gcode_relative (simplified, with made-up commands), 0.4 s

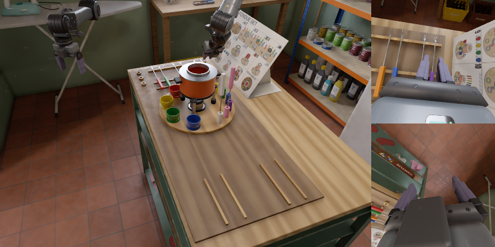R 554 -106 124, 0 0 -100, 0 -100 0, 94. L 189 436 96, -51 -38 -77, -57 82 -3, 22. Base. Camera 1436 706 735, -72 -22 -65, -30 95 0

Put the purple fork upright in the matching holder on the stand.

T2 G91 G1 X-11.7 Y-6.9 Z-18.9 A-0.6 B3.4 C2.0 S22.5
